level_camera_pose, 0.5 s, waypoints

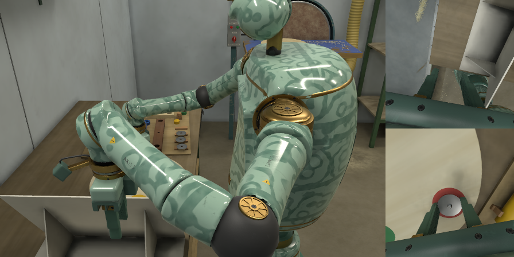R -224 729 1198, 0 100 0, -60 0 80, 42. L -154 473 538, 1 100 -1, 5 0 100, 44. Base. Camera 769, -1 45 89, 100 2 0
R444682550500600500440500580042 L462618384501600499505500600044 B500500500

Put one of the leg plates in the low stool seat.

R444682550500600500440500580057
